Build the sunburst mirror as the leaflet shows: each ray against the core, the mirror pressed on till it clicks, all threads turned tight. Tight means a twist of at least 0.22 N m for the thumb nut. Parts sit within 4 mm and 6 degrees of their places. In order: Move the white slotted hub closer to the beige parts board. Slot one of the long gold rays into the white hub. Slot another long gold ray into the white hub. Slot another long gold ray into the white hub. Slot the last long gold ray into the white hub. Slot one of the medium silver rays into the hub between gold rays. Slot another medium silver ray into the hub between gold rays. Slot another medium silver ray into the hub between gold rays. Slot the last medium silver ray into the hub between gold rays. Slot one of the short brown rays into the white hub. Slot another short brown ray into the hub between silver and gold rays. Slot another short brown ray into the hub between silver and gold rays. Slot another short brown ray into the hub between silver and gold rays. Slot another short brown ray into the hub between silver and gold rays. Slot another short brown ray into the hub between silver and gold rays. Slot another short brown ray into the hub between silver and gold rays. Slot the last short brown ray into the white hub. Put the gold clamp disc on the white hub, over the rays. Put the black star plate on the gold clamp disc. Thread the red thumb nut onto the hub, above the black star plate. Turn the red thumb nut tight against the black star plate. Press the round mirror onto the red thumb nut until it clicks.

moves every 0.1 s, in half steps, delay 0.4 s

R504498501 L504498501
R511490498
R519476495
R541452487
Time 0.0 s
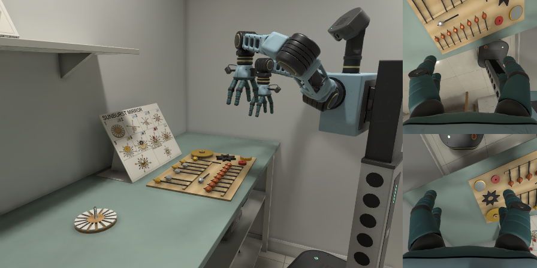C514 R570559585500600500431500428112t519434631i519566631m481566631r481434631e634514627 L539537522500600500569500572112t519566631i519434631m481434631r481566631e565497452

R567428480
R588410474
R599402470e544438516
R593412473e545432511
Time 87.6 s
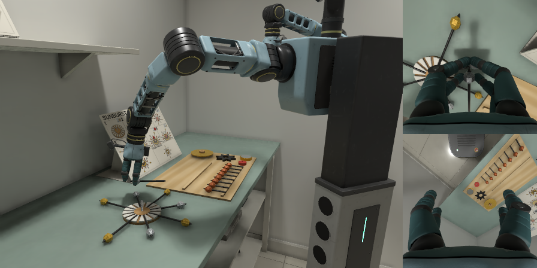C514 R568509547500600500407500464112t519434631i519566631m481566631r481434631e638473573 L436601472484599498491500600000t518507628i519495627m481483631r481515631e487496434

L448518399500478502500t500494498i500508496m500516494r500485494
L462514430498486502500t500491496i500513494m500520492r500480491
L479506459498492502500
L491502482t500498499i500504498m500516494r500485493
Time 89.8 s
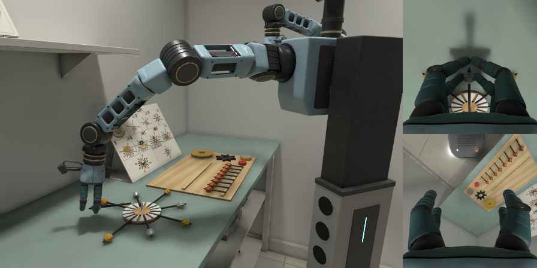C514 R568509547500600500407500464112t519434631i519566631m481566631r481434631e638473573 L417606436484599494465500593000t518507628i519495627m481483631r481515631e485503437

L504534501t500497499i500503499m500512496r500488496
L502532500t500491497i500512495m500519493r500481492
L504526501500500502500t500491496i500514494m500520492r500480491
L506520501i500509496
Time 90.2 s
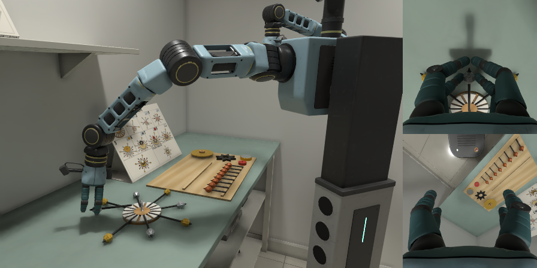C514 R568509547500600500407500464112t519434631i519566631m481566631r481434631e638473573 L418607437483598493464500593004t518511629i519491628m481482631r481516631e485503437

L508514500t500501500i500499500m500510496r500490496
L508508500t500506503i500492503m500504499r500496499
L508504501t500506502e494500509
L508500501t500502501i500497501m500508498r500492498e495498507
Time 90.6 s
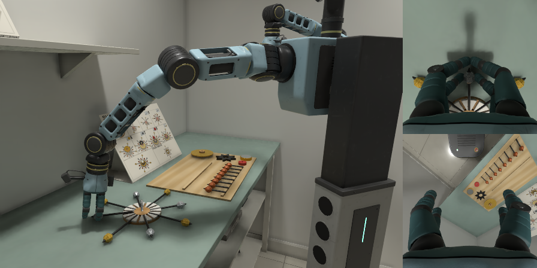C514 R568510547500600500407500464112t519434631i519566631m481566631r481434631e638473573 L418613437483598493464500593000t518507628i519495627m481483631r481515631e483506442

Lm500507498r500493498e497498507
L506498501t500503501i500497501m500503499r500498499
Lt500509502i500491502m500498500r500504500
Lt500510501i500490502m500497500r500506500
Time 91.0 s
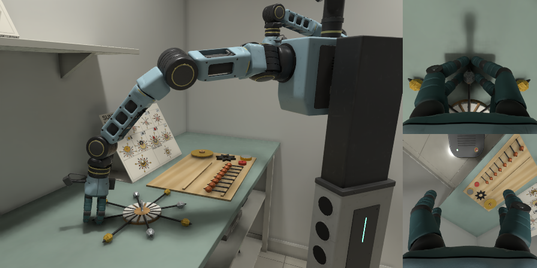C514 R568509547500600500407500464112t519434631i519566631m481566631r481434631e638473573 L418615437482598493464500593006t518511630i519490629m481482631r481516631e483507443

Lm500497500r500506500
Lr500504500
hold
hold
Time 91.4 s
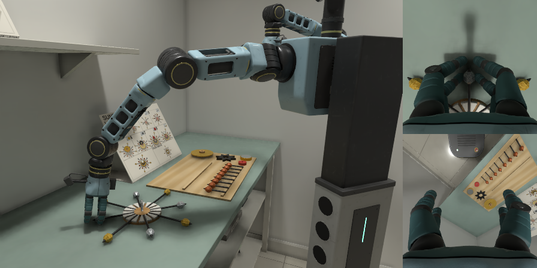C514 R568509547500600500407500464112t519434631i519566631m481566631r481434631e638473573 L419615437482598493464500593013t518515631i519486630m481481631r481517631e482506444

Lr500499500
Lr500499500
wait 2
L504484501
L506468501i500501500m500501500r500499500
Re496502499 L511446504500502500500t500496499i500507498m500507498r500493498e515460466
L523430508502504498500t501500500i500501500m500501500r500499500
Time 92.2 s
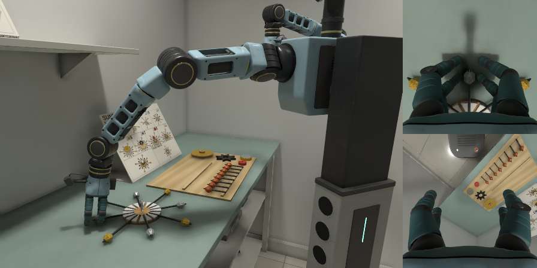C514 R568509547500600500407500464112t519434631i519566631m481566631r481434631e638473573 L419615437482598493464500593027t518522631i519479631m481478631r481521631e482506444

L547426523504512499500t500496499i500506498m500506498r500494498
L571432542507520497500t500500501i500497501m500498501r500502501
L604452563509528496500
L628472577511536494500
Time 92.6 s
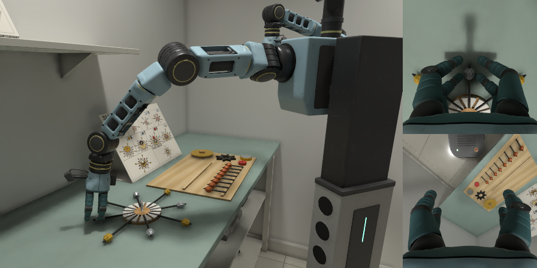C514 R568510547500600500407501464112t519434631i519566631m481566631r481434631e638473573 L420611438482598493464500593022t518520630i519482631m481481630r481518630e484503441

L644488586514540492500e536442472
L652496592514542490500e528456481
L655500593514542488500
L657500593515542487500
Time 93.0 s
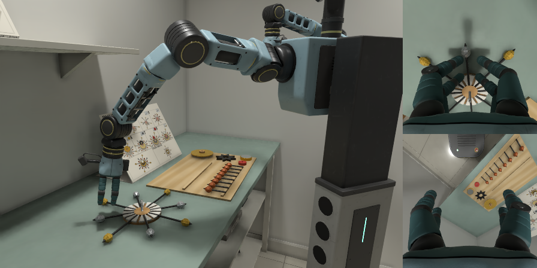C514 R568509547501600500407501464112t519434631i519566631m481566631r481434631e638474573 L431601444483598498474498596023t519520631i519481631m481481631r481519631e489491433

L660500591513542486500
L659500593513540486500e501488504
L659500593511542486500e498502502
L657502593511540486500e492518500
